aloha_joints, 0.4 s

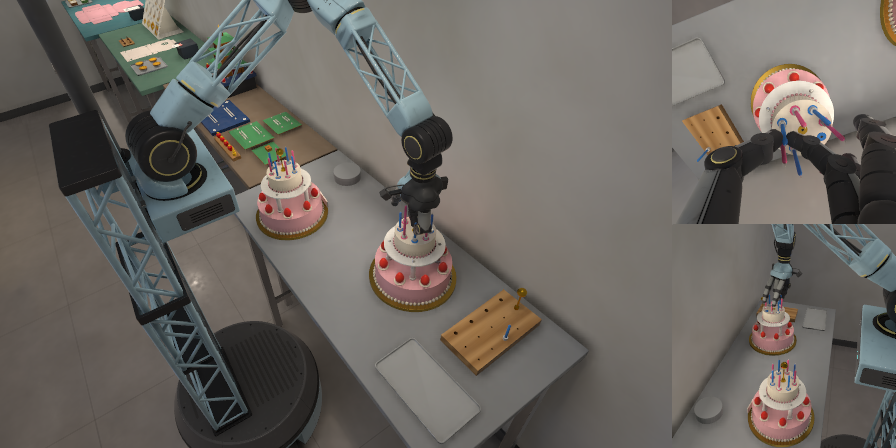R joints -4 52 -57 109 -121 -56 26, 563 -359 270, 3 8 -100, 34 94 8, 2, tips 0 -13 175, 30 98 175, 0 12 177, -30 95 176. Torso joints 765. Camera 21 -992 1075, 32 65 -69, 86 -50 -8
[-0.063, 0.915, -0.988, 1.910, -2.103, -0.984, 0.449, 0.01, 0.000, -0.013, 0.175, 0.030, 0.098, 0.175, 0.000, 0.012, 0.177, -0.030, 0.095, 0.176, 0.765]

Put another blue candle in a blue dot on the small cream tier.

[-0.058, 0.922, -0.981, 1.910, -2.095, -0.978, 0.443, 0.00, 0.000, -0.006, 0.172, 0.030, 0.098, 0.175, 0.000, 0.001, 0.172, -0.030, 0.095, 0.176, 0.765]
